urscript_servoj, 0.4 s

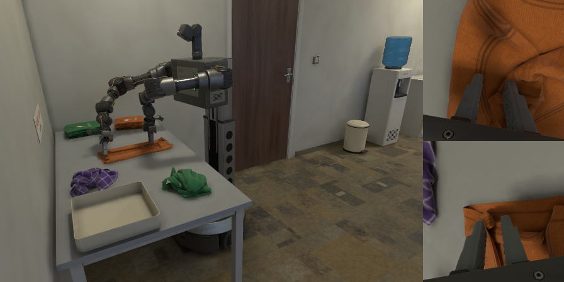R joints 77 29 -103 77 -32 1 -33, 652 -123 816, 30 52 -80, -8 -82 -57, 20. L joints 87 -18 -113 93 -63 -5 9, 355 -121 816, -2 -9 -100, 19 98 -10, 27. Torso joints 733. Base. Camera 1129 1433 1454, -59 -72 -36, -77 64 -2
servoj([1.3429, 0.5058, -1.8041, 1.3471, -0.5608, 0.0244, -0.5843]) # right
rq_move(210) # right
servoj([1.5197, -0.3192, -1.9680, 1.6178, -1.0965, -0.0825, 0.1591]) # left
rq_move(193) # left
set_torso([0.733])
set_base([0.000, 0.000, 0.0000])

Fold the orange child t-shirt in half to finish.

servoj([1.3818, 0.5694, -1.8048, 1.4145, -0.6080, 0.0161, -0.5729]) # right
servoj([1.5263, -0.3048, -1.9194, 1.6192, -1.0580, -0.0847, 0.1405]) # left
set_base([0.000, 0.000, 0.0002])
